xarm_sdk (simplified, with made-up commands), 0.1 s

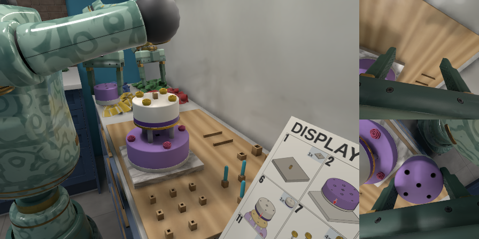R 262 10 223, -4 -9 -100, -93 38 0, 73. L 451 195 193, 5 -18 -98, 94 34 -1, 80. Base. Camera 256 -721 431, 29 87 -40, 95 -32 -1
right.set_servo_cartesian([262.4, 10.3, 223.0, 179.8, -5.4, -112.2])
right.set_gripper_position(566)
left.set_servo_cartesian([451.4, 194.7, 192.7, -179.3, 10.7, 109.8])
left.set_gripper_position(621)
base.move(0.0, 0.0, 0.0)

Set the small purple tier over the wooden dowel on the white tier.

right.set_servo_cartesian([275.0, -24.6, 262.6, 179.9, -5.9, -111.8])
right.set_gripper_position(489)
left.set_servo_cartesian([451.5, 194.5, 192.7, -179.4, 10.6, 109.8])
base.move(-0.1, 0.0, 0.0)
